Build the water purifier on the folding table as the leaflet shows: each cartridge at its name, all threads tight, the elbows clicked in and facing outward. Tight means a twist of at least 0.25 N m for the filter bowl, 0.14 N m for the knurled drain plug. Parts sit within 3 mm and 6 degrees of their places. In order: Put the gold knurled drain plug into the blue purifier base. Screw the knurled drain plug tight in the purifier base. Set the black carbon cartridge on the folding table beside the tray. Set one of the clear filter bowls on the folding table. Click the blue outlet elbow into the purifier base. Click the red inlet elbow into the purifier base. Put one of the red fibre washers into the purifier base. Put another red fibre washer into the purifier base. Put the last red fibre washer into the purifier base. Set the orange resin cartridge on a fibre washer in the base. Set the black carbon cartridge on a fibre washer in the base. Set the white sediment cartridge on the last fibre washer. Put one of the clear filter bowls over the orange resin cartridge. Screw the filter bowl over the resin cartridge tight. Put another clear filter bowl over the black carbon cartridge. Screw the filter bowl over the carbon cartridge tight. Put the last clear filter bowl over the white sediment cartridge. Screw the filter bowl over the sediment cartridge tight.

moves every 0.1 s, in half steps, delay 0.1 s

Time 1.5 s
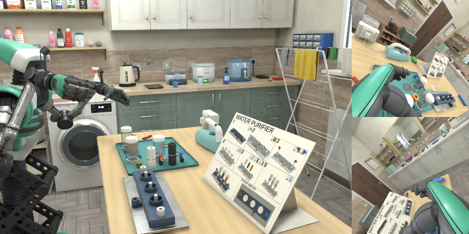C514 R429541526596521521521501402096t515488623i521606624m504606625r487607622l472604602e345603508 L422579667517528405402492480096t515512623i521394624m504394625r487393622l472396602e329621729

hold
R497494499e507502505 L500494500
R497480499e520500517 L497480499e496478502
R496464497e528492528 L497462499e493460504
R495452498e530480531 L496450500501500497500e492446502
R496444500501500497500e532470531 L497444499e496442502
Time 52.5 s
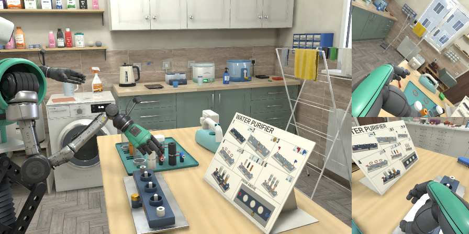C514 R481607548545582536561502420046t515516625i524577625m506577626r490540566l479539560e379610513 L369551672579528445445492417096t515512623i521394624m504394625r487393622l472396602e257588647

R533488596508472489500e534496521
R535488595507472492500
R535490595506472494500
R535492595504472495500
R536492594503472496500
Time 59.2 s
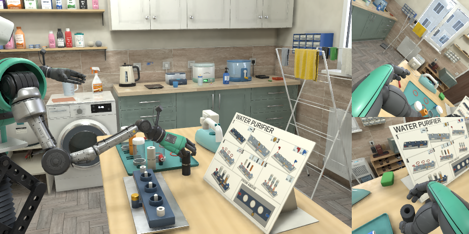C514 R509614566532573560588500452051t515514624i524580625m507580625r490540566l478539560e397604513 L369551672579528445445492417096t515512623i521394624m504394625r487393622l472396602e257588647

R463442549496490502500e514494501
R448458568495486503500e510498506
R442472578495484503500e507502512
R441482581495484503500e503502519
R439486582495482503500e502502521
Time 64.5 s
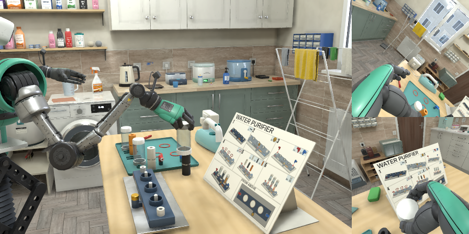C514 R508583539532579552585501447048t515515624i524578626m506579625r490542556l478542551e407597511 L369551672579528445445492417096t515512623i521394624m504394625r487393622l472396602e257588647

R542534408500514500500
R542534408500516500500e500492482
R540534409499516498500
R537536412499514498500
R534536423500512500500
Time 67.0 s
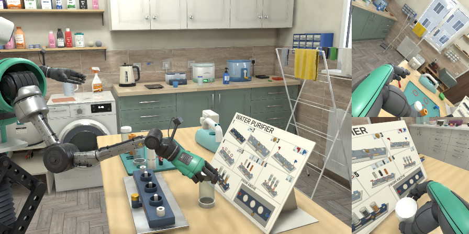C514 R524616502542579545573500432053t515513625i524581626m506581626r490542556l478542551e404598508 L369551672579528445445492417096t515512623i521394624m504394625r487393622l472396602e257588647

Rt500491500i500509500m500509500r500498503
Rr500499506l500499504
R500498500i500504500l501497504
Rr500500503l501498505
R500498500r500500502l501499504
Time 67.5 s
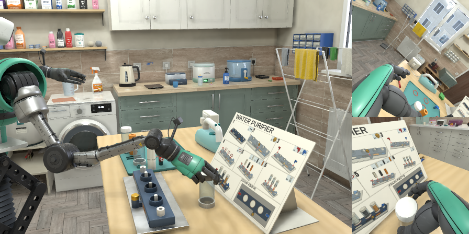C514 R524616502542579545573501432071t515504625i523590626m506590626r490541561l478540555e404598508 L369551672579528445445492417096t515512623i521394624m504394625r487393622l472396602e257588647

Rr500500502
Rr500500502
R500498500r500500502l500500501
Rr500500502l500500501
R500496500
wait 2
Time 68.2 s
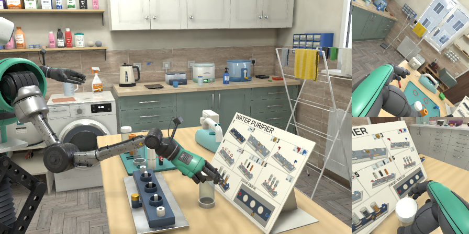C514 R524615502542579545573500432072t515503625i523590626m506590626r490541566l479539559e404598508 L369551672579528445445492417096t515512623i521394624m504394625r487393622l472396602e257588647

hold
R500488500
R500476500e502494490
R499456503
R497444511498496501500t500502500i500499500m500497500
R493450542498486501500t500507500i500493500m500492500
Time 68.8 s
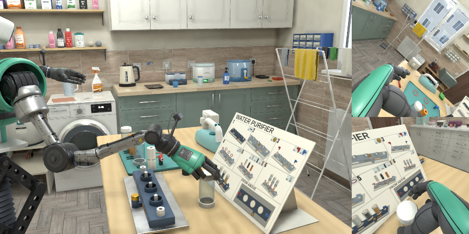C514 R524611503542579545573501431072t515503625i523590626m506590626r490541566l479539559e405597507 L369551672579528445445492417096t515512623i521394624m504394625r487393622l472396602e257588647

R487468577498474501500t500511500i500490500m500488500
R484484597498468501500t500511500i500490500m500488500
R484490602498466501500t500510500i500489500m500488500
R484494602498466501500t500509500i500490500m500494500
R484494602498466501500t500503500i500494500m500496500
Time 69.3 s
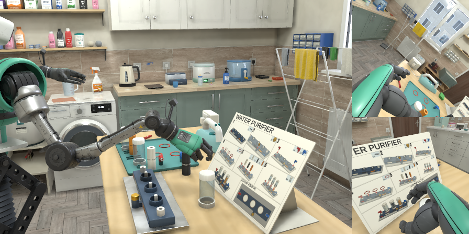C514 R521603522531580551586500448044t515516625i523577626m506574626r490541566l479539559e406596508 L369551672579528445445492417096t515512623i521394624m504394625r487393622l472396602e257588647

R482496602494466501500t500503500i500497500
R483498604489466501500t500503499i500497499m500497499
R485500603487466500500t501510498i500494499m500494498r500500498l500500498
R485502601482468500500t500501500i501500500m500501500r500499500l501500500
R484506594478470501500m500502501r500500501l500500501
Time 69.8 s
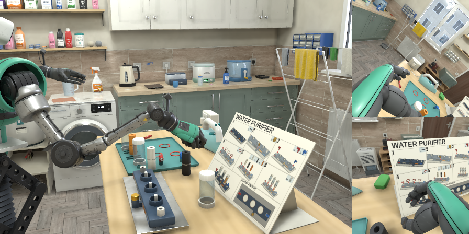C514 R516602549514584552597498477028t515525624i523568625m506568625r490541565l478539559e409595511 L369551672579528445445492417096t515512623i521394624m504394625r487393622l472396602e257588647

R484508590475472500500i500503500m500503501r500500501l500500501
R486508584475474500500
R489510581472476499500
R488510579472476499500
R488512579471478497500
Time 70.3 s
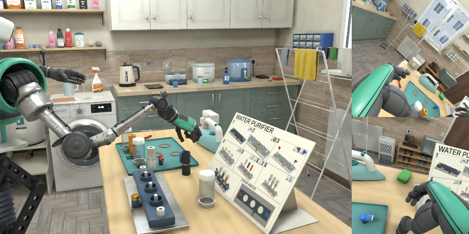C514 R512605572503594534600496502032t515523624i524570625m506570626r490540566l478539560e416590516 L369551672579528445445492417096t515512623i521394624m504394625r487393622l472396602e257588647

R488512579471478497500
R487514577472476499500
R487516577472476499500
R487526573474478498500
R491544550483486498500
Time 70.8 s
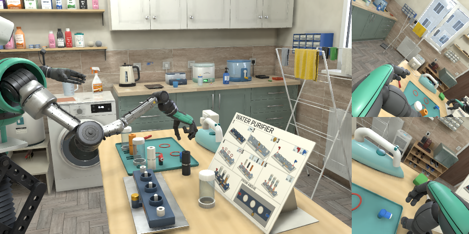C514 R508609591500600508597498524032t515523624i524570625m506570626r490540566l478539560e423585527 L369551672579528445445492417096t515512623i521394624m504394625r487393622l472396602e257588647

R495558525493494499500
R498550505
R500532500
R501514497
R500504500
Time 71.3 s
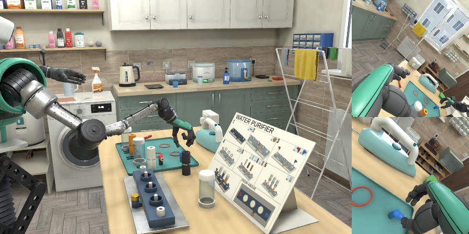C514 R507620598500600500595500531032t515523624i524570625m506570626r490540566l478539560e423585533 L369551672579528445445492417096t515512623i521394624m504394625r487393622l472396602e257588647

hold
hold
R497508499
R495520498
R493536499
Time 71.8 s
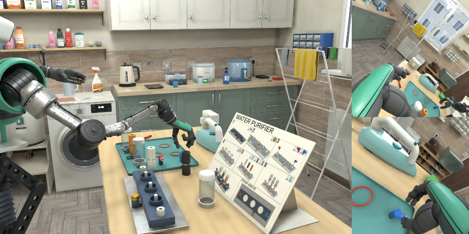C514 R507622598500600500595500531032t515523624i524570625m506570626r490540566l478539560e423586532 L369551672579528445445492417096t515512623i521394624m504394625r487393622l472396602e257588647

R496544500t500504500i500498500m500497500
R496538500t500506500i500496500m500495500
R498526501i500496500m500495500
R500514500t500505500i500496500m500494500
Rt500504500i500496500m500494500
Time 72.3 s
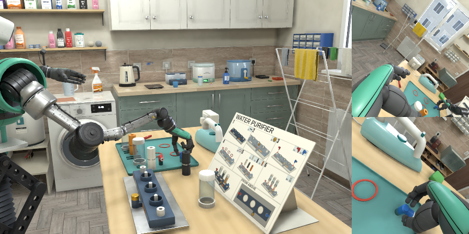C514 R506630598500600500595500531025t515527624i524567625m506567626r490540566l478539560e420588532 L369551672579528445445492417096t515512623i521394624m504394625r487393622l472396602e257588647

Rt500504500i500496500m500494500
Rt500504500i500496500m500494500
Rt500499500i500496500m500500499
Rt500506498i500498499m500496498
Rt501518494i499494498m499491496r500500498l501500498
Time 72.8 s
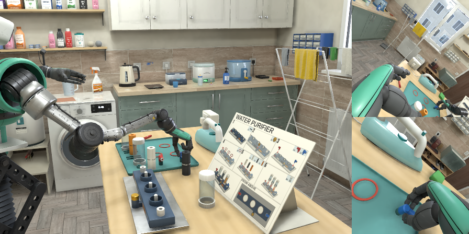C514 R506631598500600500595500531016t515530625i524562625m506560626r490540566l478539560e420588532 L369551672579528445445492417096t515512623i521394624m504394625r487393622l472396602e257588647

Rt503528489i498490496m499487494r500500497
R500502500t503530487i498487495m499485493r500500497l501500497
Rt503529488r500500497
Rr500500497l501500497
Rr500500497
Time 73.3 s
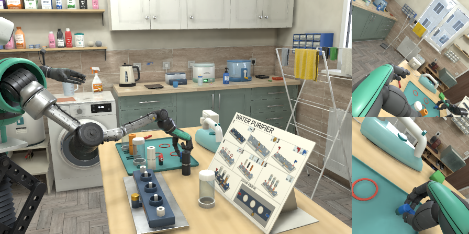C514 R506631598500600500595500531012t515533624i524561625m506559625r490540563l479539556e420588532 L369551672579528445445492417096t515512623i521394624m504394625r487393622l472396602e257588647

Ri497487495r500500497l500500498
Rr500500497l500500498
R499496498
R499486498
R502464499r499501499l500501499
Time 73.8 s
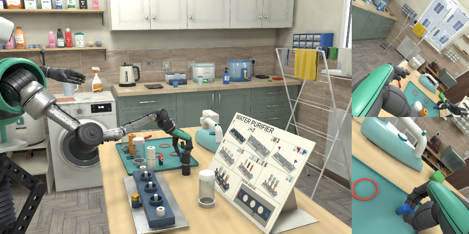C514 R506631598500600500595500531012t515533624i523561625m506559625r491540558l479539553e420588532 L369551672579528445445492417096t515512623i521394624m504394625r487393622l472396602e257588647

R500440500
R499418498
R497402495t502528488r500501499l500501499
R496404475503498501500e519476476
R493420445509500504500
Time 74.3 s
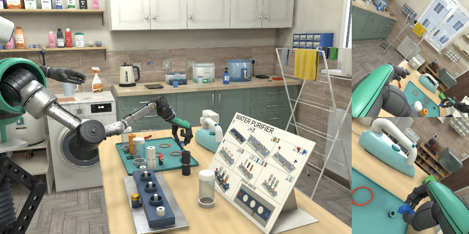C514 R506615597500600500595500531012t515533624i523561625m506559625r490541557l479540552e423585531 L369551672579528445445492417096t515512623i521394624m504394625r487393622l472396602e257588647

R491448414514500506500r500502499l500501499
R488472396517500507500
R487486389517500507500
R487490389519500506500
R487492389517502507500
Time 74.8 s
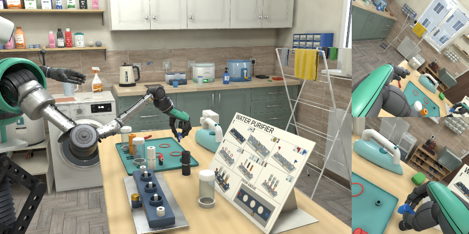C514 R503602577497599512595500530012t515533624i523561625m506559625r490543556l478542551e420586514 L369551672579528445445492417096t515512623i521394624m504394625r487393622l472396602e257588646

R486496388515502508500
R487498387514500506500
R487500387512500505500
R486500388506502503500
R487502389504502503500
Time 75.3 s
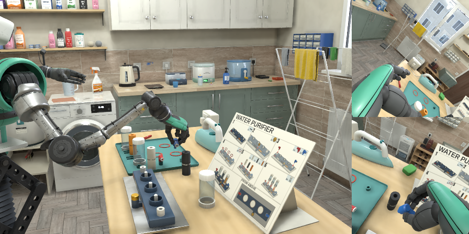C514 R499601548492596527596499529012t515533624i523561625m506559625r490543556l478542551e409591501 L369551672579528445445492417096t515512623i521394624m504394625r487393622l472396602e257588647

R487506389501502502500
R487508389498502501500
R486508392493502499500
R487510394490502498500
R485512395487502498500
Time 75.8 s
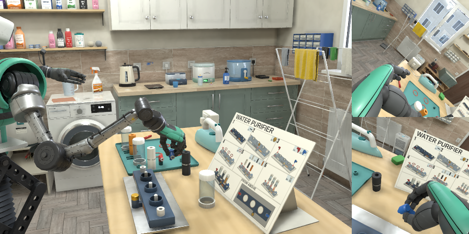C514 R496602520493596527596500527012t515533624i523561625m506559625r490543556l478542551e402592494 L369551672579528445445492417096t515512623i521394624m504394625r487393622l472396602e257588646

R485514395485500497500
R486516397481500494500
R488516396479502495500
R486516397479502495500
R486516397479502495500
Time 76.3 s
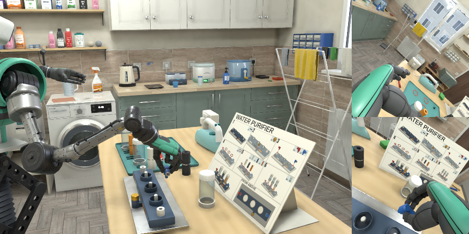C514 R492606491496599514596500527012t515533624i523561625m506559625r490543556l478542551e396591488 L369551672579528445445492417096t515512623i521394624m504394625r487393622l472396602e257588646

R488522409482502496500t501528488
R489532429486502496500
R494536455492502498500
R499532480
R501520497
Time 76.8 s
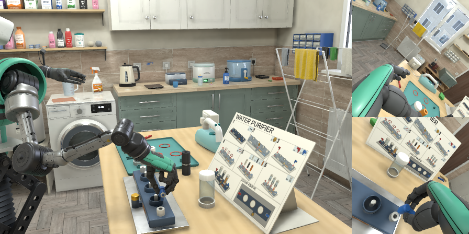C514 R489612470500600501597500525012t515533624i523561625m506559625r490543556l478542551e391590484 L369551672579528445445492417096t515512623i521394624m504394625r487393622l472396602e257588646

hold
R498502501
hold
hold
R500500500497496499500
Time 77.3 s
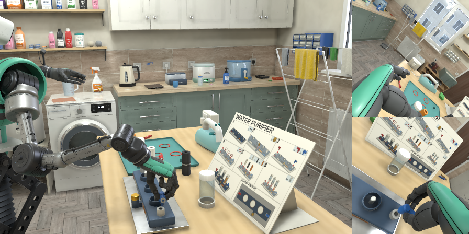C514 R489615470500600500597500525012t515533624i523561625m506559625r490543556l478542551e390591484 L369551672579528445445492417096t515512623i521394624m504394625r487393622l472396602e257588647

R498502501497494499500
R494504501497490499500
R493506499497488499500
R495512498497490499500
R497516499
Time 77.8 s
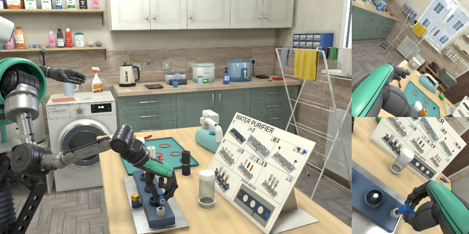C514 R488616469501600498595500531012t515533624i523561625m506559625r490543556l478542551e390591484 L369551672579528445445492417096t515512623i521394624m504394625r487393622l472396602e257588647

R498520501500498500500
R501520502
R501518502
R500514500
R499510498
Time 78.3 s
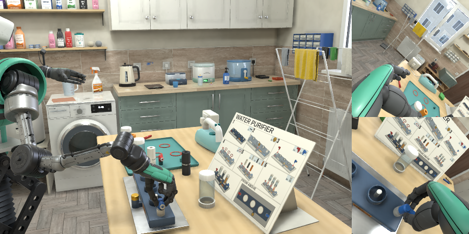C514 R488621470501600497594500534012t515533624i523561625m506559625r490543556l478542551e389592485 L369551672579528445445492417096t515512623i521394624m504394625r487393622l472396602e257588647

R499506498
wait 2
R499510498
R499512498
R499514498
R499518498
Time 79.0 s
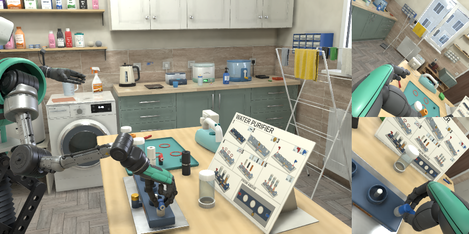C514 R488622470502600497594499534012t515533624i523561625m506559625r490543556l478542551e389592485 L369551672579528445445492417096t515512623i521394624m504394625r487393622l472396602e257588646

hold
R499520498
hold
hold
R501522497
R501524497
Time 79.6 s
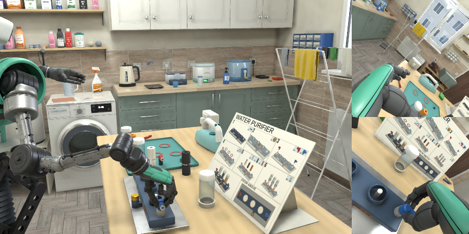C514 R488622470502600497594499534012t514533624i523561625m506559625r490543556l478542551e389592485 L368551672579528445445492417096t515512623i521394624m504394625r487393622l472396602e257588646

R499524498
hold
hold
R499514498t504529488
R499506498
R501502497
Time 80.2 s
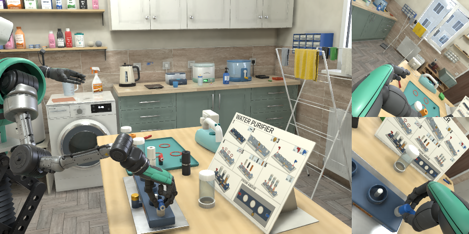C514 R488622470502600497594499534012t514533624i523561625m506559625r490543556l478542551e389592485 L368551672579528445445492417096t515512623i521394624m504394625r487393622l472396602e257588646

R499498498
R499496498
R500494500
hold
hold
R500492500
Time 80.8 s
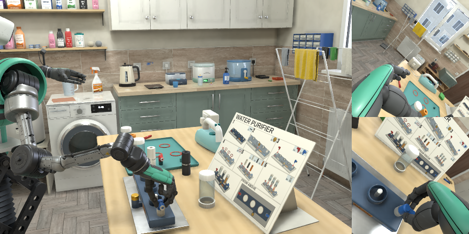C514 R488622470501600497594500534012t515533624i523561625m506559626r490543556l478542551e389592485 L369551672579528445445492417096t515512623i521394624m504394625r487393622l472396602e257588647

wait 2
R500494500t501515495i499493498m500492497
R500498500t499500500i499500500m500499500
Rt500499500i500501500m500501500
Rt500499500i500502500m500502500
Rt500499500i500502500m500502500
Rt500498500i500503500m500503500
Rt500492499i500508500m500509499r500499504l500499503
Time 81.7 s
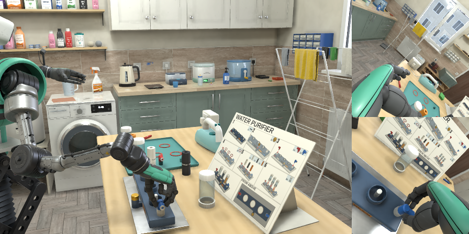C514 R488621470501600497594500534018t515530625i523564625m506562626r490543556l478542551e389592485 L369551672579528445445492417096t515512623i521394624m504394625r487393622l472396602e257588647

Rt500493500i501506500
Ri501503500r500498507l501498506
Rl501499503
R499490498r500501503
R499478498r500500502l500500502
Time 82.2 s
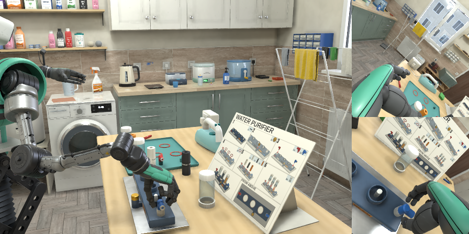C514 R488621470501600497594500534033t515523624i524570625m506571625r490541563l479540556e389592485 L369551672579528445445492417096t515512623i521394624m504394625r487393622l472396602e257588646

R498454501r500500502
R499436507500498500500t500498500i500502500m500502500
R499436532505488504500t500493500i500508500m500508500r500499501l500500502
R499450562510478510500t500492500i500509500m500508500
R498466582514470513500
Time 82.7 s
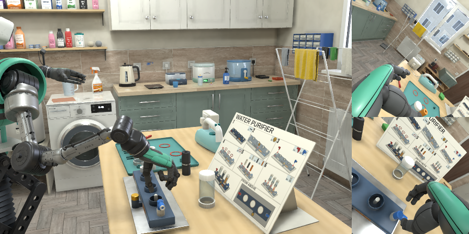C514 R487608474499600500592501539042t515519625i524575625m506576625r490540566l478539559e391589483 L369551672579528445445492417096t515512623i521394624m504394625r487393622l472396602e257588646

R499478589515468515500
R499484591516466514500m500501500
R498486590516466514500
R498486590516466514500
R499486591516466514500
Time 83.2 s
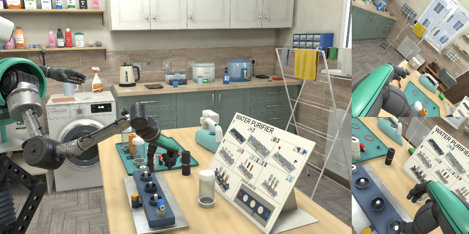C514 R487604495487599510579505562050t515515624i524579625m506579625r490540566l478540559e400585485 L369551672579528445445492417096t515512623i521394624m504394625r487393622l472396602e257588647

R499486596516464512500
R500488598513464511500
R499490600511464508500
R497492601511464503500
R495494605510462502500
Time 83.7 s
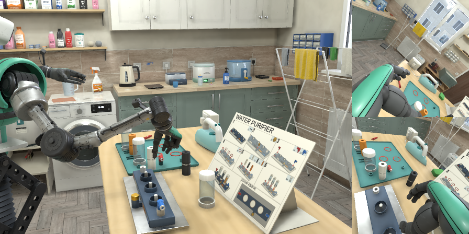C514 R486600523471595514551503586050t515514624i524579625m506579625r490540566l478540559e411581490 L369551672579528445445492417096t515512623i521394624m504394625r487393622l472396602e257588647

R495496607507462501500
R496498608505462497500
R497500606503462494500
R495502605502464490500
R495504605502464487500
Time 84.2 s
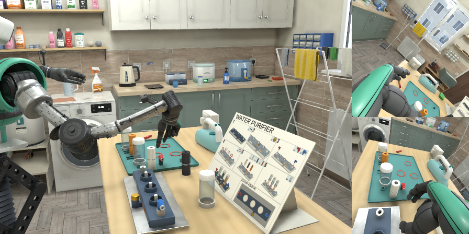C514 R485600548468595508522499598050t515514624i524579625m506579625r490540566l478540559e421576499 L369551672579528445445492417096t515512623i521394624m504394625r487393622l472396602e257588647

R495506605501464486500
R495506602500464484500
R495508602500464484500
R495508602501466486500
R495510593501470486500
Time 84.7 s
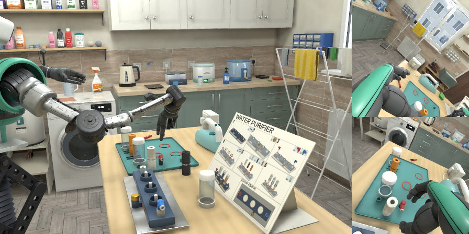C514 R484602577480598498485499599050t515514624i524579625m506579625r490540566l478540559e429573514 L369551672579528445445492417096t515512623i521394624m504394625r487393622l472396602e257588647

R495512575501474488500
R497518545501484493500
R499522519
R499516503502498499500
R500506500
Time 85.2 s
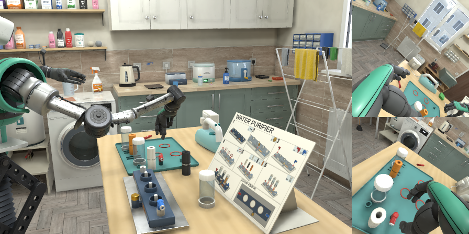C514 R483605590487599495470500595050t515514624i524579625m506579625r490540566l478540559e431572527 L369551672579528445445492417096t515512623i521394624m504394625r487393622l472396602e257588647

hold
hold
hold
hold
R501508497
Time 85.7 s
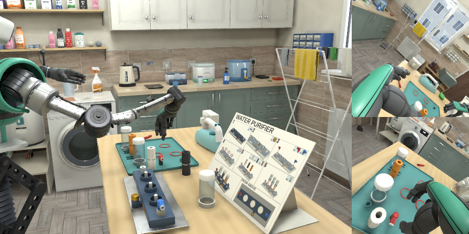C514 R483606590487599496469500595050t515514624i524579625m506579625r490540566l478540559e431572527 L369551672579528445445492417096t515512623i521394624m504394625r487393622l472396602e257588646

R501518497
R499536498
R497552499
R499570498
R499578498
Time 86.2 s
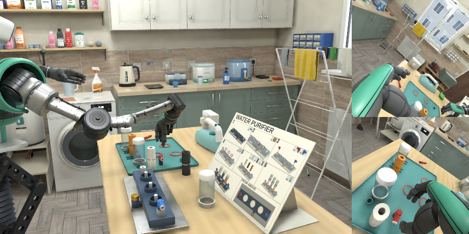C514 R483615590487599496469500595050t515514624i524579625m506579625r490540566l478540559e430574527 L369551672579528445445492417096t515512623i521394624m504394625r487393622l472396602e257588646

R498572496
R499556498t500503500i500497500m500497500
R500538500t500505500i500495500m500495500
R500522500t500505500i500495500m500495500
R500510500t500505500i500495500m500495500
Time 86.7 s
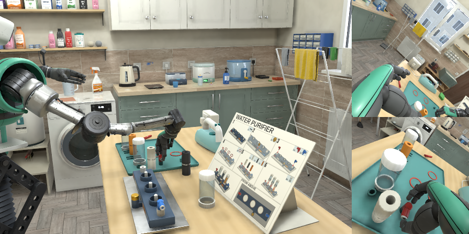C514 R483630589486599496469500595043t515518625i524576625m506576625r490540566l478540559e428578529 L369551672579528445445492417096t515512623i521394624m504394625r487393622l472396602e257588647

R499504498t500504500i500496500m500495500
R499502498t500504500i500496500m500495500
R500500500t500504500i500496500m500495500
Rt500500499i500499500m500500499
Rt501511497i499496499m500495498r500500499l501500499
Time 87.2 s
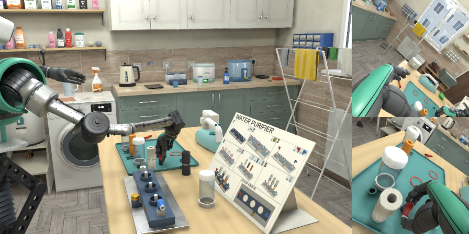C514 R482631589487599496469500595033t515522625i524570625m506570626r490540566l478540559e428578530 L369551672579528445445492417096t515512623i521394624m504394625r487393622l472396602e257588647

R500498500t502523494i499491498m500490497r500500497l501500497
R499488498t503530491i498486496m499486495
R499474498t502527491r500500497l501500497
R499452498i498484496m499484494r500500497
R502434499500502500500r500500497l500500498
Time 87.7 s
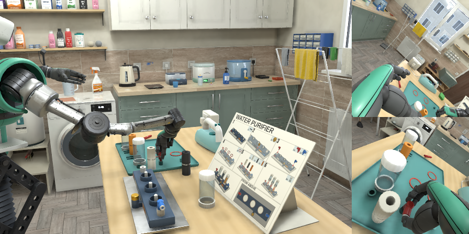C514 R482628589487599496469500595029t515526624i524570625m505570625r490540562l479540556e428578529 L369551672579528445445492417096t515512623i521394624m504394625r487393622l472396602e257588647

R508426498500512500500r500500497l500500498
R515434499500522500500
R521460498500532500500m501486495r500501497l500501498
R527482499500536500500
R529494498500538500500
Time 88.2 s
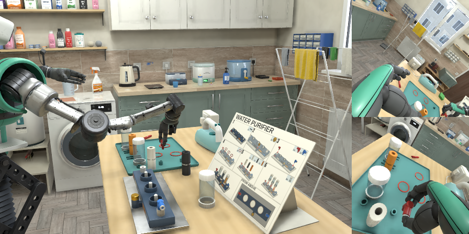C514 R486613589487599498486500599028t515527624i525570625m505568625r491540558l479540553e429576525 L369551672579528445445492417096t515512623i521394624m504394625r487393622l472396602e257588646

R529496498500540500500r499501499l500501499
R529498498500540500500
R529496498500538500500
R529496498502538499500t503526491r500502499l500500499
R527496499502540499500e497502481
